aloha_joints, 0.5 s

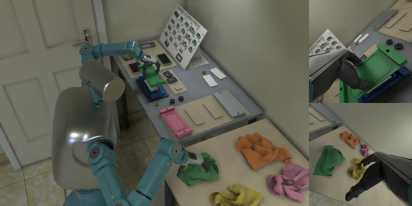R joints 140 84 -92 123 87 -86 39, 474 -370 194, 0 0 -100, 100 0 0, 96, tips 15 -12 123, 21 106 124, 4 106 125. L joints 114 94 -81 125 75 -76 44, 475 422 121, 1 -3 -100, -98 -19 -1, 60, tips 15 -9 124, 21 -83 126, 4 -86 125. Torso joints 157. Base. Camera 163 -1114 1318, 15 72 -68, 97 -23 -2
[1.995, 1.636, -1.408, 2.185, 1.316, -1.328, 0.769, 0.63, 0.015, -0.009, 0.124, 0.021, -0.083, 0.126, 0.004, -0.086, 0.125, 2.438, 1.465, -1.607, 2.141, 1.515, -1.495, 0.678, 1.00, 0.015, -0.012, 0.123, 0.021, 0.106, 0.124, 0.004, 0.106, 0.125, 0.157, 0.000, 0.000, 0.000]

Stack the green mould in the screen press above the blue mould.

[1.893, 1.671, -1.486, 2.222, 1.204, -1.184, 0.821, 0.47, 0.016, -0.023, 0.123, 0.021, -0.074, 0.125, 0.004, -0.081, 0.124, 2.438, 1.466, -1.607, 2.141, 1.515, -1.495, 0.678, 1.00, 0.015, -0.012, 0.123, 0.021, 0.106, 0.124, 0.004, 0.106, 0.125, 0.157, 0.000, 0.000, 0.000]
